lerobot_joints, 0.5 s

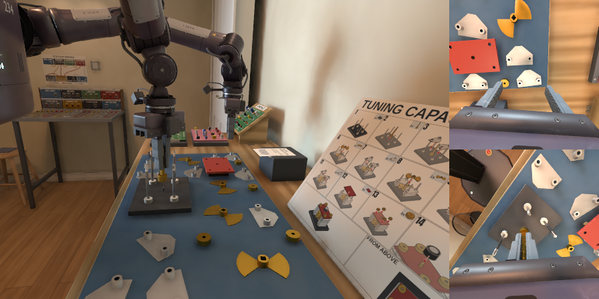R joints 115 10 -116 108 -63 17 57, 403 -2 946, -1 0 -100, 78 62 -1, 7. L joints 106 15 -133 49 -69 37 -71, 648 237 958, -1 -1 -100, 26 96 -1, 84. Torso joints 732. Base. Camera 380 -562 1148, 29 91 -29, 96 -29 4
{"right_j1.pos": 114.8, "right_j2.pos": 10.3, "right_j3.pos": -116.1, "right_j4.pos": 107.8, "right_j5.pos": -62.7, "right_j6.pos": 16.9, "right_j7.pos": 57.3, "right_grip.pos": 7, "left_j1.pos": 106.2, "left_j2.pos": 15.3, "left_j3.pos": -133.5, "left_j4.pos": 49.3, "left_j5.pos": -69.2, "left_j6.pos": 37.4, "left_j7.pos": -70.5, "left_grip.pos": 76, "t1.pos": 731.7, "forward.pos": 0.0, "left.pos": 0.0, "turn_left.pos": 0.0}

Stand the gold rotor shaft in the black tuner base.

{"right_j1.pos": 113.6, "right_j2.pos": 10.1, "right_j3.pos": -116.8, "right_j4.pos": 107.6, "right_j5.pos": -62.0, "right_j6.pos": 15.5, "right_j7.pos": 57.4, "right_grip.pos": 0, "left_j1.pos": 95.7, "left_j2.pos": 9.0, "left_j3.pos": -136.5, "left_j4.pos": 31.6, "left_j5.pos": -66.6, "left_j6.pos": 41.4, "left_j7.pos": -62.9, "left_grip.pos": 76, "t1.pos": 731.8, "forward.pos": 0.1, "left.pos": -0.1, "turn_left.pos": 0.0}
